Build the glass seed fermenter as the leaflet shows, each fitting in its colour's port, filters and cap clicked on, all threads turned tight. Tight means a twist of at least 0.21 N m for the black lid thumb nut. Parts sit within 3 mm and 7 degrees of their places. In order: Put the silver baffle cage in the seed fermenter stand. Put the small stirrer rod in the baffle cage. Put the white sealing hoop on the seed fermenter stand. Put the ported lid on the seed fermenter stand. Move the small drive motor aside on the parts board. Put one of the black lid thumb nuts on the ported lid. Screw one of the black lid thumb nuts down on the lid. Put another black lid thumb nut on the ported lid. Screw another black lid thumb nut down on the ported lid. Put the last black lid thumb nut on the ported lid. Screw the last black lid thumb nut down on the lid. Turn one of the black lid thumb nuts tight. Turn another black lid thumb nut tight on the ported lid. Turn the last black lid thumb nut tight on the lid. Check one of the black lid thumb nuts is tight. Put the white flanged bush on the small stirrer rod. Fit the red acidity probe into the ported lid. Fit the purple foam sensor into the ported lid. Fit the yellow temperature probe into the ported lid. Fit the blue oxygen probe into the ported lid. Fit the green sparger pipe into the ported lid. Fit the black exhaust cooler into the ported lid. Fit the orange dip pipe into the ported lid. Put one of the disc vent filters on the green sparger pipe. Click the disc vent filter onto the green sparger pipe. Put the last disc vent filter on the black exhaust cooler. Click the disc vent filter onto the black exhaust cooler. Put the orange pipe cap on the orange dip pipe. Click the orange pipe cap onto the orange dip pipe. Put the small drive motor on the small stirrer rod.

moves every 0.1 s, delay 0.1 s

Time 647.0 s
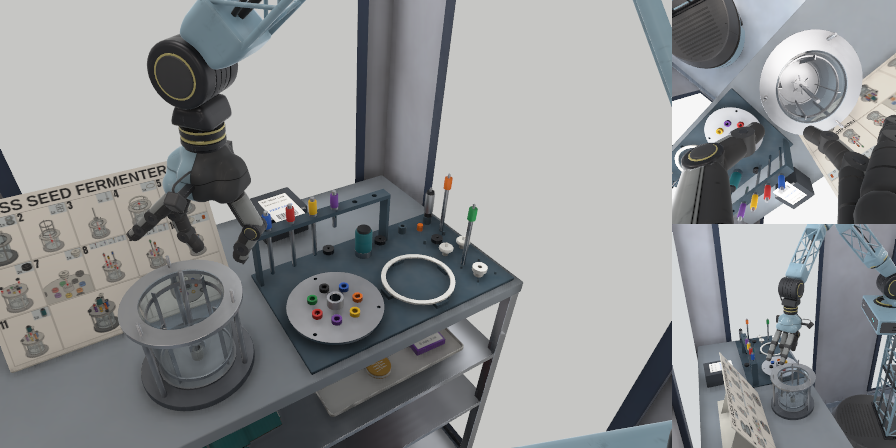C535 R453610393494600502404494528053t500461676i530625657m500537678r470625657e540471357

R550517522500502499500
R549516522500502499500
R549517521499501499500
R549517522499501499500
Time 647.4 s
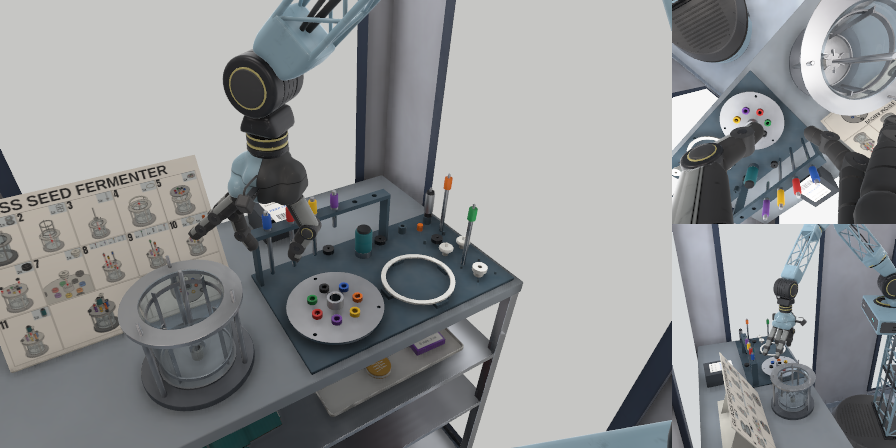C535 R472617403495600502405495530055t500460676i530625657m500538678r470625657e551472360

R550517522500501498500
R549517522500501498500
R548516522500501499500e526508509
R549517523500502499500e528510509
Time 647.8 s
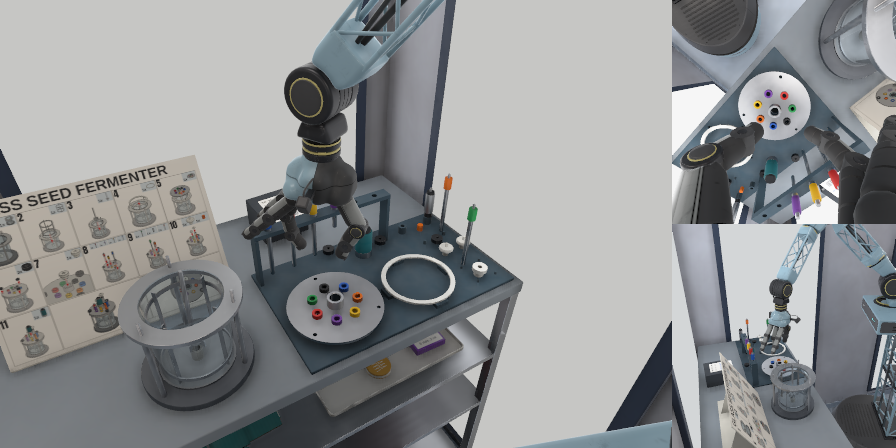C535 R495625413497600501405497531055t500460676i530625657m500538678r470625657e563475364

R550516522
R549517521500501499500
R548517522500501499500
R549517523
